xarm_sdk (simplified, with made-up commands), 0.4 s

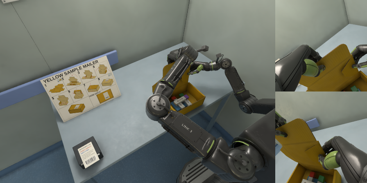R 567 -86 954, 0 89 -46, 100 0 1, 0, tips 15 48 118, 18 62 124, 4 62 124, -12 62 122, -28 64 109. L 588 7 1063, 14 -16 -98, -97 18 -17, 0, tips 14 -41 124, 20 -54 125, 3 -51 125, -13 -48 122, -28 -49 109. Base. Camera 38 557 1687, 59 -30 -75, -50 -86 -5
right.set_servo_cartesian([566.6, -85.9, 954.0, 179.2, -62.9, 90.9])
right.set_gripper_position(0)
right.move_thumb(15.2, 48.4, 117.8)
right.move_index(18.3, 62.4, 124.1)
right.move_middle(4.0, 61.8, 123.6)
right.move_ring(-12.5, 61.8, 121.9)
right.move_little(-27.8, 63.9, 108.9)
left.set_servo_cartesian([587.5, 7.2, 1063.5, -170.0, -7.7, -101.7])
left.set_gripper_position(0)
left.move_thumb(14.4, -41.3, 123.6)
left.move_index(20.2, -53.9, 125.1)
left.move_middle(2.7, -50.6, 125.2)
left.move_ring(-12.8, -48.3, 122.0)
left.move_little(-28.2, -48.9, 109.2)
base.move(0.0, 0.0, 0.0)

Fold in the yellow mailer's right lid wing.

right.set_servo_cartesian([570.7, -77.5, 952.4, 179.4, -63.0, 91.4])
right.move_thumb(19.1, 69.9, 105.9)
right.move_index(20.0, 38.9, 114.6)
right.move_middle(4.5, 52.2, 120.0)
right.move_ring(-11.5, 53.9, 119.1)
right.move_little(-27.8, 60.7, 108.9)
left.set_servo_cartesian([586.5, 2.5, 1060.1, -170.0, -7.8, -101.8])
left.move_thumb(17.4, -80.2, 100.6)
left.move_index(19.4, -29.6, 112.3)
left.move_middle(5.5, -36.2, 116.9)
left.move_ring(-10.8, -39.9, 117.4)
left.move_little(-28.2, -48.0, 108.2)
